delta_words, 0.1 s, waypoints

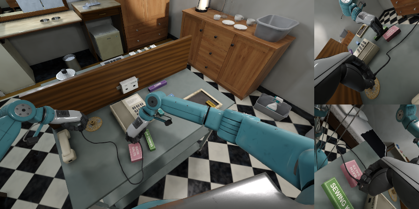R -92 593 297, -7 100 7, -81 -1 -59, 10, tips 15 34 124, 24 60 126, 6 59 126. L -342 540 324, -7 99 12, -86 0 -51, 10, tips 16 -33 124, 24 -59 126, 8 -59 125. Base. Camera 654, 0 76 64, 100 0 0

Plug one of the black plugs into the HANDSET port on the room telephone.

R right 0 close 10t503521492i498490497m500489495 L right 11 down 23 away 5 tipaway 0 close 10t503478491i498511495m498511495 B500500500
